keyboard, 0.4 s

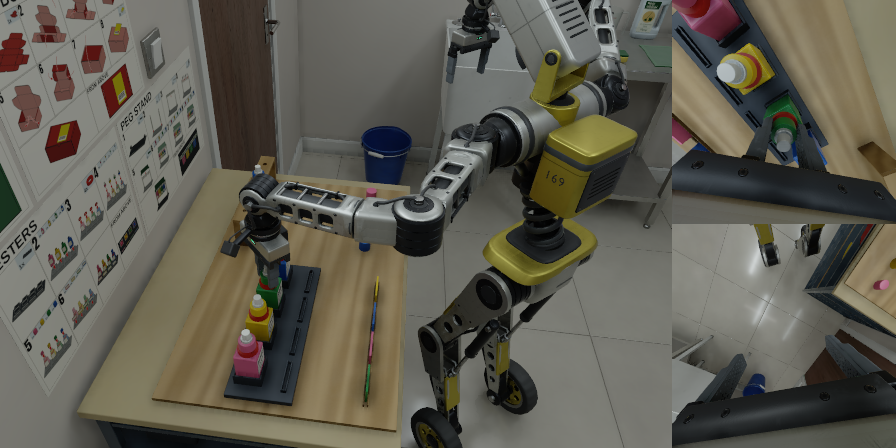R 373 604 1388, 0 100 0, -82 0 -57, 110. L -124 779 765, 0 100 0, -60 0 80, 32. Base. Camera 899, 1 64 77, 100 -2 0

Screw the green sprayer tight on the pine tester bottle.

L> w1 e29 x9
